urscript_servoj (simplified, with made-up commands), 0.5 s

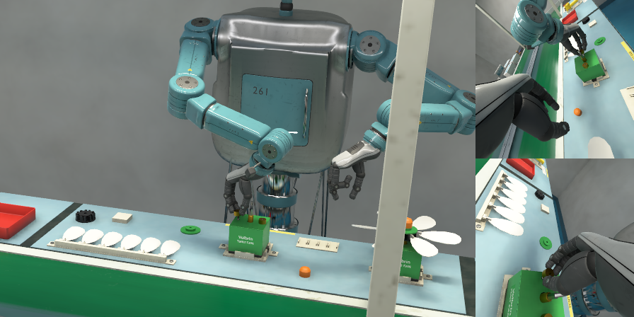R joints 75 -3 -100 71 86 -110 -159, 372 -36 114, 0 0 -100, -54 -84 0, 12, tips 15 33 124, 24 61 126, 6 59 125. L joints 35 63 -38 119 80 -62 -21, 407 232 203, 1 0 -100, -47 88 0, 16, tips 15 -25 124, 16 -68 125, 7 -44 74. Torso joints 349. Base. Camera 2046 339 810, -93 -21 -31, -24 97 5
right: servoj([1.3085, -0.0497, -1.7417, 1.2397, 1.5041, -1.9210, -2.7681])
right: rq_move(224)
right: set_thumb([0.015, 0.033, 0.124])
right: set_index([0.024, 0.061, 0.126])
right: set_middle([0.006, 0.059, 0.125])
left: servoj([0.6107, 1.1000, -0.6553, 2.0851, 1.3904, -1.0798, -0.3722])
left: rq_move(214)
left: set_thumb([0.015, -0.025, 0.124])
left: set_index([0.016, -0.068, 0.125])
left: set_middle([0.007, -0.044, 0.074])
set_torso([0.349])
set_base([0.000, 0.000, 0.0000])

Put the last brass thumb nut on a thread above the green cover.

right: servoj([1.2898, -0.0919, -1.7651, 1.1683, 1.4900, -1.9278, -2.7840])
right: rq_move(255)
right: set_thumb([0.016, 0.040, 0.122])
right: set_index([0.023, 0.056, 0.124])
right: set_middle([0.007, 0.057, 0.125])
left: servoj([0.6114, 1.0995, -0.6557, 2.0854, 1.3897, -1.0804, -0.3713])
left: rq_move(215)
left: set_index([0.015, -0.068, 0.125])
